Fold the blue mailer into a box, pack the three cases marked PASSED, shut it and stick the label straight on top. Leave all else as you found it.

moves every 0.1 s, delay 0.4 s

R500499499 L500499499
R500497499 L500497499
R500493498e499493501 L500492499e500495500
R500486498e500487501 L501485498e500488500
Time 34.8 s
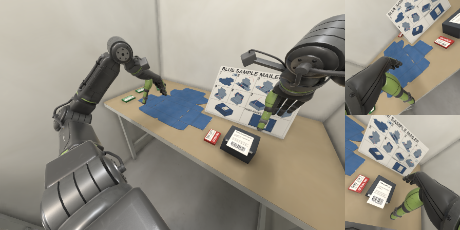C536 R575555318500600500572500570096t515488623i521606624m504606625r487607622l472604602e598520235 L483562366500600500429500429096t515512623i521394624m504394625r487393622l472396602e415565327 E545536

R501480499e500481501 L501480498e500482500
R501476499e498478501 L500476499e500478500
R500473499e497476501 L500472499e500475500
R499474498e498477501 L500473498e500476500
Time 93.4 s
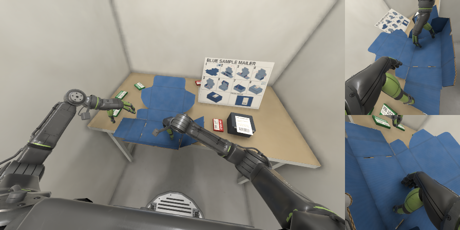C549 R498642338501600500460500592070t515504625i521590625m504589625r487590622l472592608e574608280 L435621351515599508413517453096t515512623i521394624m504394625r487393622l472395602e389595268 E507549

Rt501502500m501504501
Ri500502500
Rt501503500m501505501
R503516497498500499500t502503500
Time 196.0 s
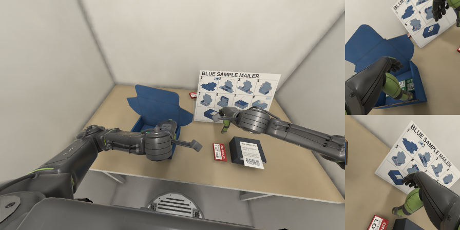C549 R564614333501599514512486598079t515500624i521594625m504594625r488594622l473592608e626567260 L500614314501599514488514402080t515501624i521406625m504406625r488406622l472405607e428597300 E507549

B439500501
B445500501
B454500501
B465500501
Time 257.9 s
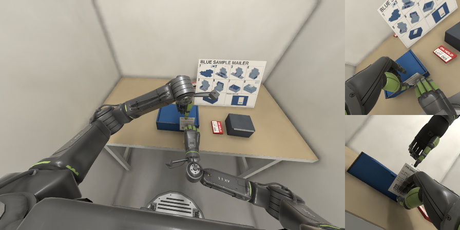C549 R523635335504564577503423564016t515532624i521562625m504562625r488563622l472565609e592618253 L519605342503600491485491402037t512490627i521414629m506462592r490466594l480461594e443583312 E507549

Lr500500499l500500498
Lr500500499l500500498
hold
Lr500499499
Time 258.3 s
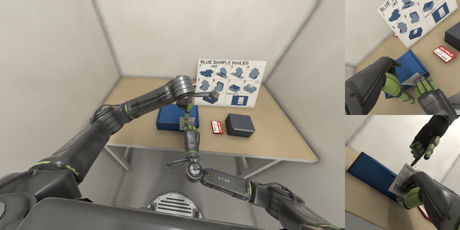C549 R523635335504564577503423564016t515532624i521562625m504562625r488563622l472565609e592618253 L519605342503600491485491402071t515512623i516396624m506457575r491462569l479462563e443583312 E507549

Ll500499499
hold
Lr500499499
hold
hold
hold
hold
Lr499500499
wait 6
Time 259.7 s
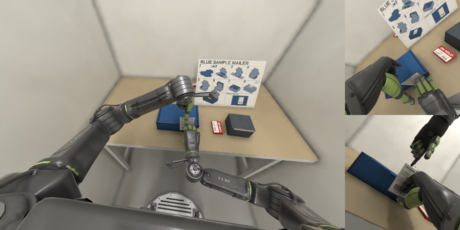C549 R523635335504564577503423564016t515532624i521562625m504562625r488563622l472565609e592618253 L519605342503600491485491402071t515512623i516396624m506456574r490460566l479461560e443583312 E507549

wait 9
R505497494499496500500 Lt500494502i499503501
R513495489498492500500 Lt500483502i499512501
R522490487497488500500
R528486487495484499500 Li500511500
R532480492493483499500 Lt500493499i500510499
R532476499491484498500e549447496 Lt500490500i500511500
R527476506491484497500e540446500 Lt500489500i500512500
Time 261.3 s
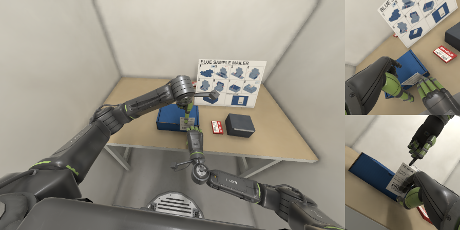C549 R528634331496566575496425566016t515532624i521562625m504562625r488563622l472565609e602613250 L519605342504600491485491402052t515499625i515407626m506456574r490460566l479461560e444583312 E507549

R523479512491484497500 Lt500489500i500512500
R517481521490484496500 Lt500491500i500512500
R511484529490485495500 Lt500491500i500505500
R504486534491486496500 L499500499t500492500i500505500
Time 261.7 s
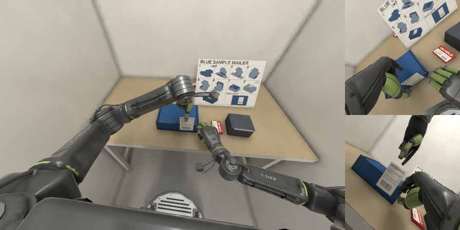C549 R540625330481575563477434572016t515532624i521562625m504562625r488563622l472565609e622592248 L519605342503600491485491402035t515488625i515419625m506456574r490460566l479461560e443583312 E507549

R498487537492487496500 L499502500t500498499i500504499l500500499
R487491540493490496500 L500505500500499499500t500493498i501512498m500500498r500499498l500500498
R478495542494493496500 L501508500t500496499i500503499m499500500r500499500l500500499
R475499537495495497500 L501510500500498499500t501490498i501507498m500500498r500499498l500500498
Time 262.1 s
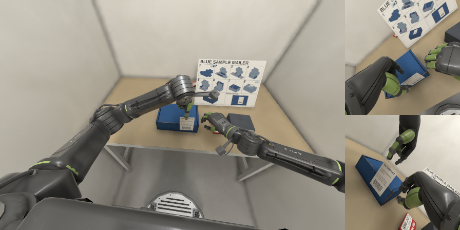C549 R545618341473584546457446573016t515532624i521562625m504562625r488563622l472565609e627574255 L519605342503600491485491402020t515477625i515429625m506456574r490460566l479461560e443583312 E507549

R479501531497496497500 L501510500t500501501i500498501m500500501r500500501l500500501
R488506518 L502510499500498499500t500503501i500496501m500500501
R495509506 L503510499i499494502
R499509499500500500500 L502508499
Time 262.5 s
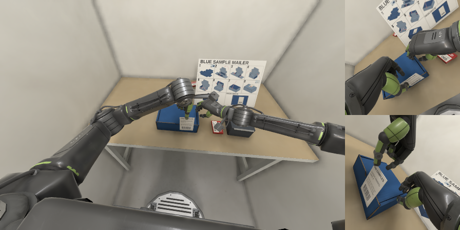C549 R538617358473590535445456571016t515532624i521562625m504562625r488563622l472565609e617559276 L520608343505599491487491401010t515471623i516436624m506456573r490459565l478461558e443585311 E507549

R499506499 L501505500500499500500
R499503499 L500503500t500501500
hold
Rt500499501
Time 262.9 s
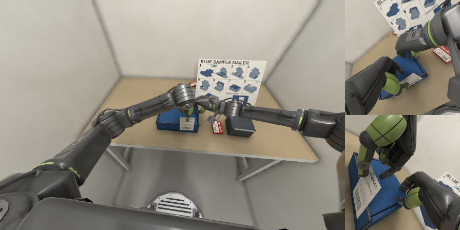C549 R535620363473591533443458570016t515532624i521562625m504562625r488563622l472565609e612559281 L521613343505599491488491401015t515474624i515432625m506456574r490460566l478461559e444587310 E507549

Rt501499501
hold
Rt501498501
L498499500
L497499500
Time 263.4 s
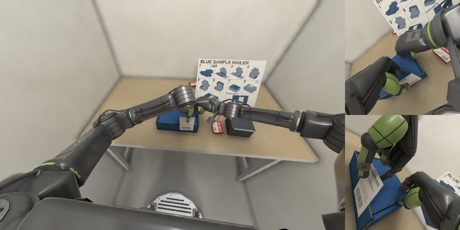C549 R535621363473590533443457570015t514532624i521562625m504562625r488563622l472565609e612560281 L521614343506599491489491401016t515475624i515432626m506456574r490460566l478461559e444588310 E507549

hold
Rt501497501
hold
Rt501497500
Lt500495500i500506500
Rt501496500
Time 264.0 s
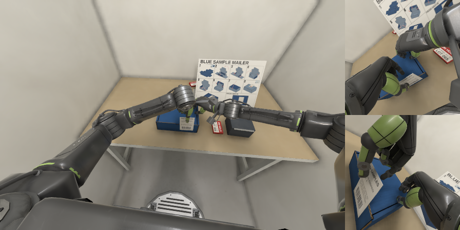C549 R535621363473590533443457570015t515532625i521562625m504562625r488563622l472565609e612560281 L521614343506599491489491401016t515475624i515432626m506456574r490460566l478461559e444588310 E507549

Li500506500
Lt500496500i501506500
Lt500496500i501506500
Li501506500
Lt500496500i501506500
Lt499496500i500506500
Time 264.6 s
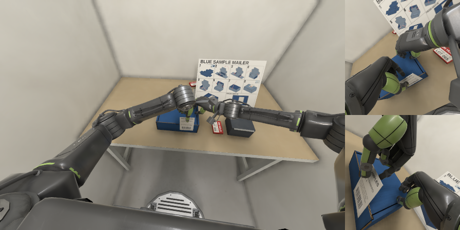C549 R535621363474590533443457570016t515532624i521562625m504562625r488563622l472565609e612560281 L521614343506599490489491401007t515470624i516438626m506456574r490460566l478461559e444588310 E507549

Rt501496501 Lt499496500i500506499
Lt500496500
Lt500495500
Lt500499500
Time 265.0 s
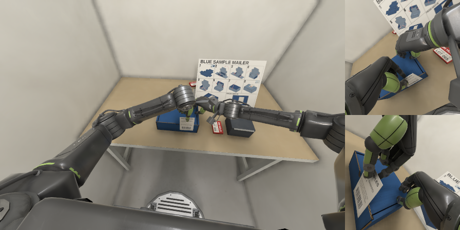C549 R535621363474590533443457570016t515532624i521562625m504562625r488563622l472565609e612560281 L521614343506599491489491401000t515465624i517445626m506456574r490460566l478461559e444588310 E507549

Lt501493497i501508497m500500499r500500499l501500499
Lt502486494i503516494m500500497r500500497l501500497
Rt502496502 Lt503481492i504520491
R499501499 Lm500500497r500500497
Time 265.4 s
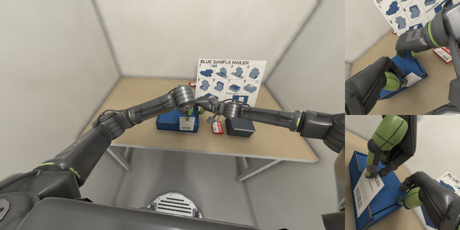C549 R535621363473590533443457570016t515531624i521562625m504562625r488563622l472565609e612560281 L521614343506599491489491401000t515462625i516448626m506456574r490460566l478461559e444588310 E507549

R499503499 Lm500500497r500500497l501499498
Lt503482493m500500497l501499498
Lm500500497r500500497l501499498
R498504499t501495501 Lm500500497r500500497l500500498
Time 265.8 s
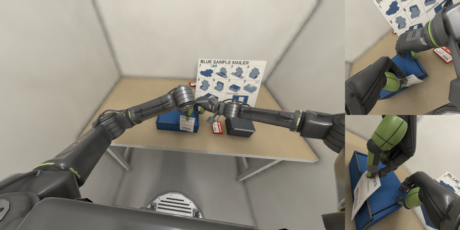C549 R535621363473590533443457570016t515532625i521562625m504562625r488563622l472565609e612560281 L521614343506599491489491401000t514461624i517451625m506456571r490460563l479461557e444588310 E507549

Lt504482493m500500497l500500498
Lm500500497r500499497l500500498
L499500498502500499500
Rt500494500 L498500495505500499500m500499498l500499498
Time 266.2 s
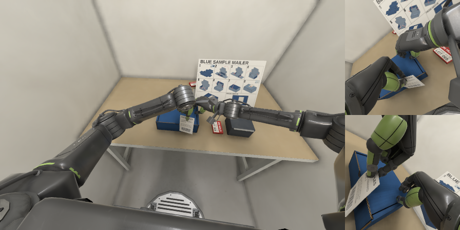C549 R535621364473590533443457570015t515532625i521562625m504562625r488563622l472565609e612560282 L521614343505599491489491401000t514460624i517451625m506456567r490460560l479460554e444588310 E507549

L498501493507500499500
L498501493507500499500m500499498r500499499
L498501493507500499500
L498502493508500499500
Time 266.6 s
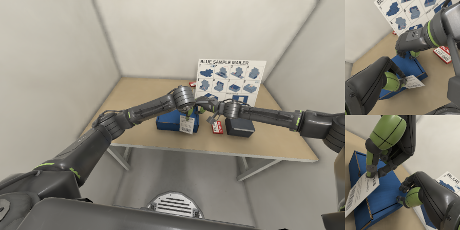C549 R535621364473590533443457570015t515532625i521562625m504562625r488563622l472565609e612560282 L521614343506600494489495401000t514460624i517451625m506456564r490459557l479460552e443589310 E507549

L499502493508500499500r499499499l500499500
L499502493507500499500
L498501493506500499500e497500499
Rt501495502 L498502493507499499500
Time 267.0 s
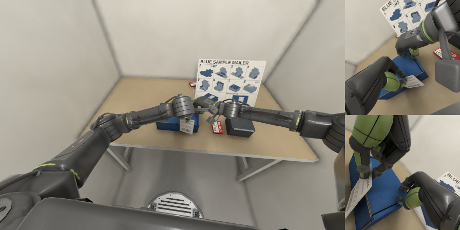C549 R535621364473590533443457570016t515531624i521562625m504562625r488563622l472565609e612560282 L520615340508600505489506401000t514460624i517451625m506455562r490458556l478459551e441591308 E507549

L499502494507499499500
L499503494506500499500
L498503494505500500500
L498503494505500500500
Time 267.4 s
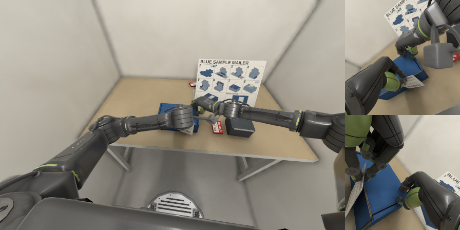C549 R535621364473590533443457570016t515531624i521562625m504562625r488563622l472565609e612560282 L520616338509599514489515402000t514460624i517451625m506455562r489457556l478458551e440592308 E507549

L499503494505500499500
Rt501494502 L499503494505500499500
L499503494506500499500
Rt501494501 L499502494506500499500
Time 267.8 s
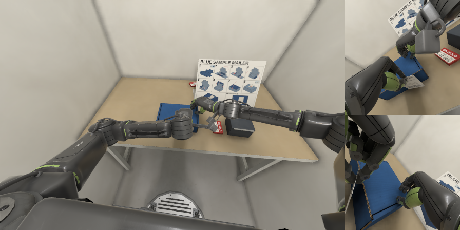C549 R535621364473590533443457570016t515532624i521562625m504562625r488563622l472565609e612560282 L520618336509597524490525404000t514460624i517451625m506455562r489457556l478458551e439594306 E507549

L498503494505500499500t505482493
L498503495504500500500
Rt500493501 L499503495504500500500
L499503494505500499500
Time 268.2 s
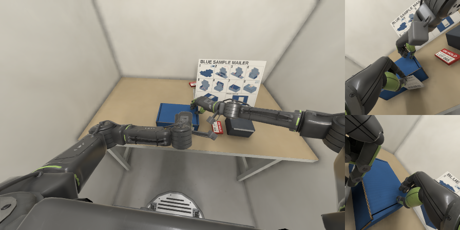C549 R535621364473590533443457570016t515532625i521562625m504562625r488563622l472565609e612560282 L520619334511594532490533406000t514460624i517451625m506455562r489457556l478458551e438596305 E507549

L499503494505500499500
L498503494504500500500
L499503494503500500500
L499503494503500499500
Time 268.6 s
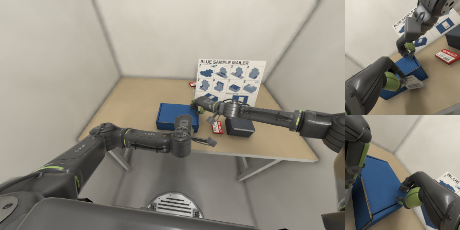C549 R535621364473590533443457570016t515531624i521562625m504562625r488563622l472565609e612560282 L520621332511592538490539409000t514460624i517451625m506455562r489457556l478458551e438598304 E507549

L499502494504500499500
L498502495504500500500
L499503494504500500500
L499503494504500499500
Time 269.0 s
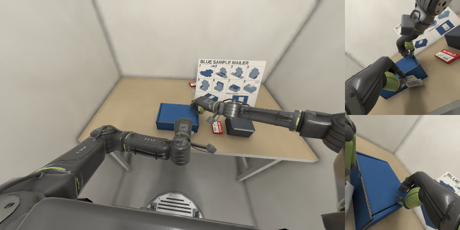C549 R535621364473590533443457570016t515531624i521562625m504562625r488563622l472565609e612560282 L520622330512589543490544411000t514460624i517451625m506455562r489457556l478458551e438600302 E507549

L499503494504500499500e501501499
L499502494503500499500
L499502495503500500500
hold
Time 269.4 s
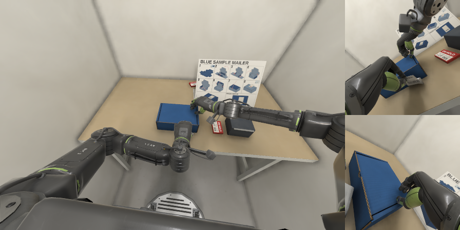C549 R535621364473590533443457570016t515531624i521562625m504562625r488563622l472565609e612560282 L520623328512587548490549413000t514460624i517451625m506455562r489457556l478458551e438601302 E507549

hold
hold
L499491499497500500500t506481493i503516493
L498482499493500501500
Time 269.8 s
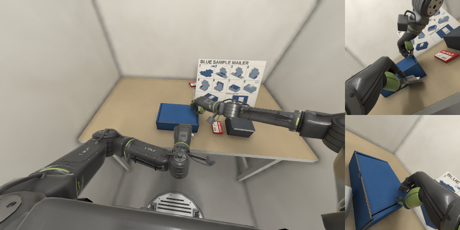C549 R535621364473590533443457570016t515531624i521562625m504562625r488563622l472565609e612560282 L520625326512584552490553416000t514460624i517451625m506455562r489457556l478458551e438602301 E507549

L496473501488499502500
L495467502484499503500t506482493i504518492e507484513
L495467505483500504500
Rt501494501 L494470508483500505500
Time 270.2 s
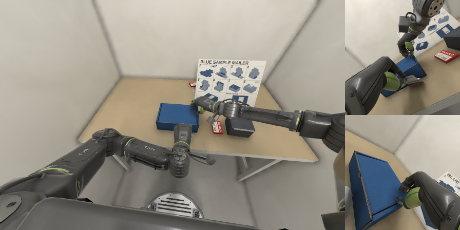C549 R535621364473590533443457570016t515531624i521562625m504562625r488563622l472565609e612560282 L519621326512587548490549413000t515460624i517450625m506455562r489457556l478458551e438601302 E507549

L494473509483500504500
L494474511483500504500e506477513
L494478516483500504500e502471515
L494481521483500504500e498467515
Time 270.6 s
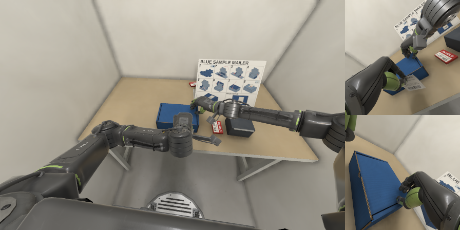C549 R535621364473590533443457570016t515531624i521562625m504562625r488563622l472565609e612560282 L517608327506596526489526404000t515460624i517450625m506455562r489457556l478458551e442594307 E507549

L494485525482500503500e497467513
L495487529482500502500e495464512
L495490531483501502500e498462511
L495493534483501503500e502463509
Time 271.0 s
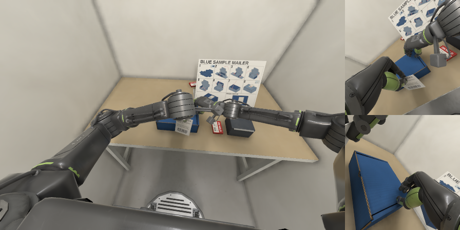C549 R535621364473590533443457570016t515531624i521562625m504562625r488563622l472565609e612560282 L515599333501600500489500401000t515460624i517450625m506455562r489457556l478458551e443583312 E507549

L497500538483500503500e510470506
L499505540484500502500e519472505
Rt500494502 L499507535487500501500e522481503
L499505526491499501500
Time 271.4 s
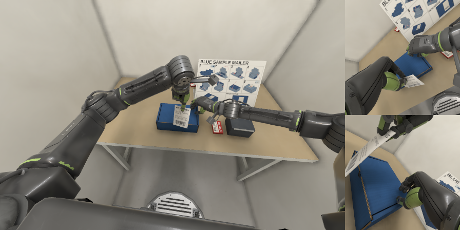C549 R535621364474590533443457570016t515531624i521562625m504562625r488563622l472565609e612560282 L513595346497596473489473404000t515460624i517450625m506455562r489457556l478458551e442567317 E507549

L499503513
L499501503499500500500
hold
hold
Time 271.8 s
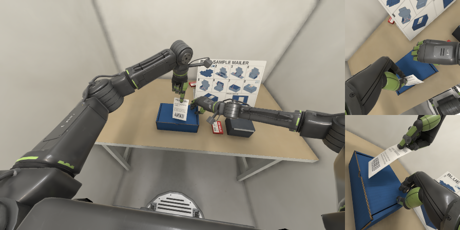C549 R535621363473590533443457570016t515531625i521562625m504562625r488563622l472565609e612560282 L513596360495589454490454412000t515460624i517450625m506455562r489457556l478458551e451558318 E507549

hold
Rt501494501
L499500500500498500500
L498502501500494501500
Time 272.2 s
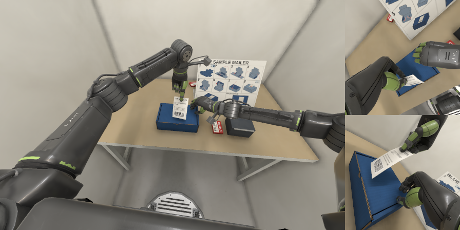C549 R535621363473590533443457570016t515531625i521562625m504562625r488563622l472565609e612560282 L513597361495588453490453412000t515460624i517450625m506455562r489457556l478458551e452558318 E507549

L498505501500490503500
Rt501494501 L498508502501486504500
L498510503501486504500
L498511503500490503500
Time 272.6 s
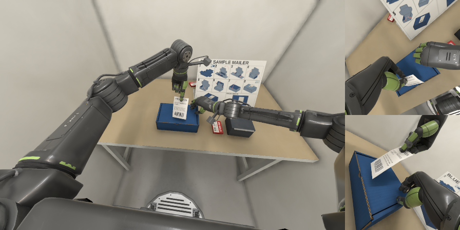C549 R535621363473590533443457570016t515531625i521562625m504562625r488563622l472565609e612560282 L513597361496588453494453412000t515460624i517450625m506455562r489457556l478458551e453558318 E507549

L498511504500494502500
Rt500493501 L499510506
L499510507
L500509507
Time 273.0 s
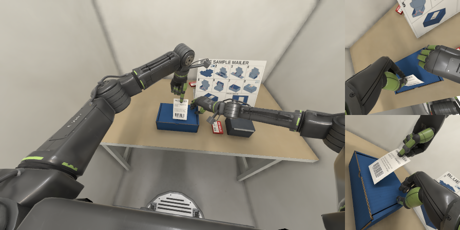C549 R535621363473590533443457570016t515532624i521562625m504562625r488563622l472565609e612560282 L513602362500588453513454412000t515460624i517450625m506455562r489457556l478458551e455560318 E507549

L500509508
L500509508
L500509508
L500509507
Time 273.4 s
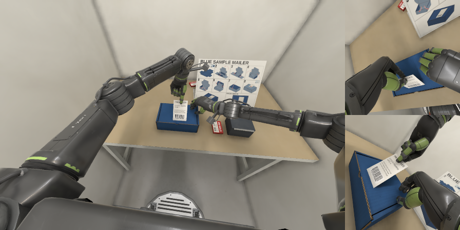C549 R535621363473590533443457570016t515531624i521562625m504562625r488563622l472565609e612560282 L513606366500588453515454413000t515460624i517450625m506455562r489457556l478458551e458561317 E507549

L500510507
Rt501494501 L500510507e511498498
L500510507e512496498
L499510507e513498498
